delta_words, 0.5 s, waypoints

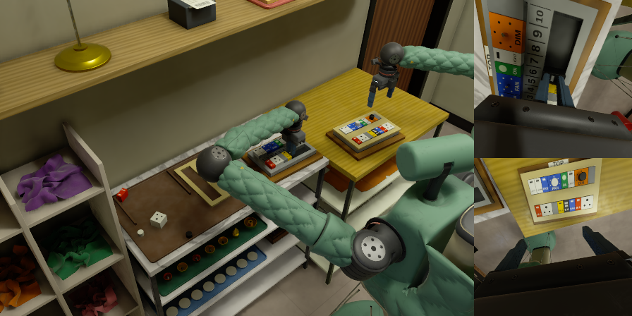R 595 1024 1514, 0 100 0, 81 0 58, 110. L 230 1222 1417, 0 100 0, 58 0 -81, 16. Base. Camera 2130, 0 67 75, 100 0 0

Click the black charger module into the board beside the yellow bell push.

R left 2 down 2 away 4 tipaway 0 L left 2 down 3 away 3 tipaway 0 B500500500
